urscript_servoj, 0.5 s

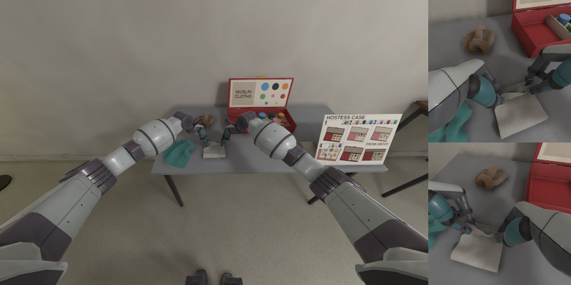R joints 54 28 -52 79 55 -65 48, 747 -56 40, -32 43 -84, 93 0 -36, 0, tips 21 55 153, 24 76 155, 9 55 82. L joints 59 29 -60 76 60 -61 50, 756 48 35, -33 -45 -83, -93 -1 37, 0, tips 21 -44 155, 25 -64 155, 8 -56 79. Torso joints 554. Base. Head 0 48. Camera 127 0 732, 67 0 -74, 0 -100 0
servoj([0.9497, 0.4883, -0.9124, 1.3755, 0.9627, -1.1418, 0.8385]) # right
rq_move(255) # right
set_thumb([0.021, 0.055, 0.153]) # right
set_index([0.024, 0.076, 0.155]) # right
set_middle([0.009, 0.055, 0.082]) # right
servoj([1.0263, 0.5019, -1.0414, 1.3278, 1.0464, -1.0635, 0.8774]) # left
rq_move(255) # left
set_thumb([0.021, -0.044, 0.155]) # left
set_index([0.025, -0.064, 0.155]) # left
set_middle([0.008, -0.056, 0.079]) # left
set_torso([0.554])
set_base([0.000, 0.000, 0.0000])
set_head([0.0004, 0.8366])

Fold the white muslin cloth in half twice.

servoj([0.9705, 0.4672, -0.9103, 1.3215, 0.9974, -1.1694, 0.8132]) # right
rq_move(254) # right
set_thumb([0.022, 0.060, 0.151]) # right
set_index([0.024, 0.072, 0.154]) # right
set_middle([0.009, 0.055, 0.081]) # right
servoj([1.0429, 0.4804, -1.0374, 1.2732, 1.0843, -1.0875, 0.8446]) # left
set_thumb([0.022, -0.057, 0.151]) # left
set_index([0.026, -0.054, 0.151]) # left
set_middle([0.009, -0.056, 0.079]) # left
set_base([0.000, 0.000, 0.0001])
set_head([0.0020, 0.8364])
